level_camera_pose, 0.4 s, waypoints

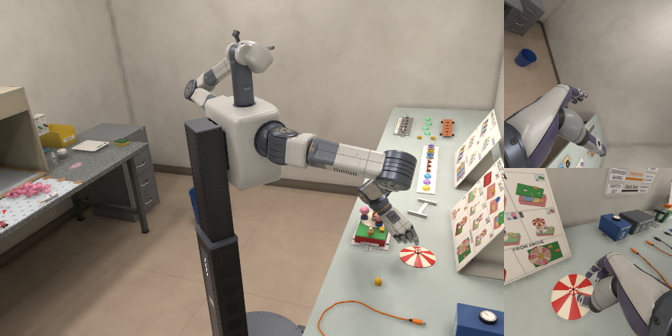R 494 899 1267, 47 87 14, 29 0 -96, 22, tips 15 21 125, 15 73 126, 6 43 74, -10 40 66, -22 39 60. L 35 329 1969, 85 -3 53, 48 -36 -80, 96, tips 15 12 123, 21 -106 124, 4 -106 125, -13 -107 122, -28 -104 102. Base. Camera 990, -3 42 91, 100 8 0
R623725567547587514529500404022t500500500i500500500m500500500r500500500l500500500 L509582742585497553548464420096t500500500i500500500m500500500r500500500l500500500 B500500500

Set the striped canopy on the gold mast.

R631738569548587514529500404022
